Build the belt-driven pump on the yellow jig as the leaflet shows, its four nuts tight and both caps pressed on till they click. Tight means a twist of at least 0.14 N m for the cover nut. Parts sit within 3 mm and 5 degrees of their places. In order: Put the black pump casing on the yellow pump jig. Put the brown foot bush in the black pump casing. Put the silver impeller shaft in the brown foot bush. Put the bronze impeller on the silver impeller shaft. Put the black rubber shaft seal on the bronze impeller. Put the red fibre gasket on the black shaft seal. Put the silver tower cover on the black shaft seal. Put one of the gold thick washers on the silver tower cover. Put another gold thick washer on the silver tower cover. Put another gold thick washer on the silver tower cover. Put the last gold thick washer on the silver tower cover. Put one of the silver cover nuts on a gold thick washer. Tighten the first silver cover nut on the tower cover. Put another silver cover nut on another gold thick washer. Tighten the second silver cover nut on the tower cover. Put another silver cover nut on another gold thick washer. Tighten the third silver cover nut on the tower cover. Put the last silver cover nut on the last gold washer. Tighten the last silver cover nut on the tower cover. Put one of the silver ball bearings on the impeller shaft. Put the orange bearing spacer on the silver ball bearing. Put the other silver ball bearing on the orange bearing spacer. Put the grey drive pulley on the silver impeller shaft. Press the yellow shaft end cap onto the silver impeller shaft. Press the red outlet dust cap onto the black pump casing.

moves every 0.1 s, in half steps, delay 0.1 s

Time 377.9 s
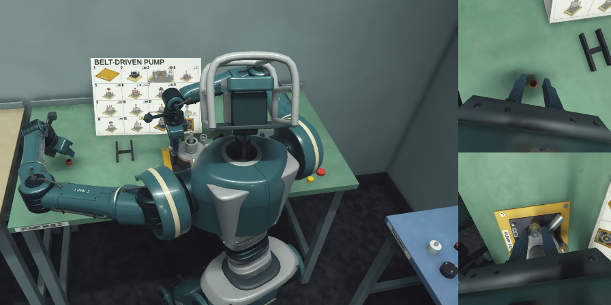C543 R465748515500600500459500591027e535680540 L369760516515587548596500470034e390704421

R500500500500392500500
R500500500500392500500e498504500
R500500500500390500500
R500500500500390500500
R500500500500392500500
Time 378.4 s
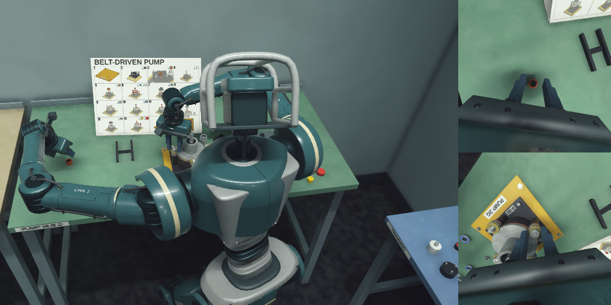C543 R465748515500600500401500514027e535683541 L369760516515587548596500470034e390704421

R500502500500392500500
R500500500500392498500
R500500500500390500500
R500500500500390500500e500500500
R500500500500392500500
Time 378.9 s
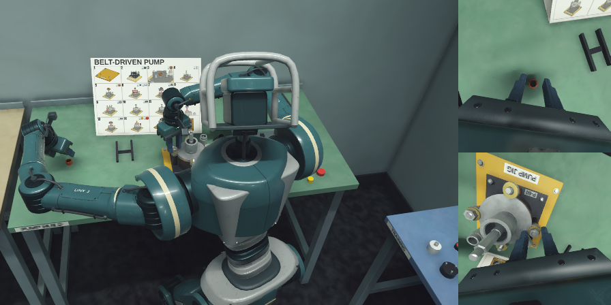C543 R465748515500600500435500424027e535686541 L369760516515587548596500470034e390704421

R500500500500420500500
R500502500500462500500
hold
R500500500500500500481
hold
